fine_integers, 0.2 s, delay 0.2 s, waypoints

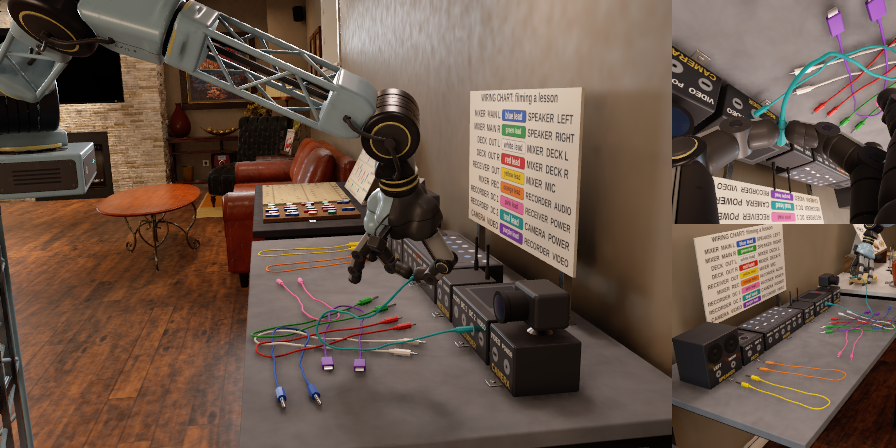R 691 -493 175, 26 34 -90, -62 78 11, 4, tips 0 -16 159, 30 95 176, 0 11 161, -30 96 176. Camera 285 -1398 469, 29 94 -20, 95 -30 -3
69074,-49286,17529,-8794,26073,3389,376,0,-1632,15858,3034,9517,17629,0,1074,16122,-3034,9647,17590

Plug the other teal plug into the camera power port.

68722,-50163,17501,-8782,26080,3299,0,0,-621,15245,3034,9480,17646,0,-513,15200,-3034,9611,17607
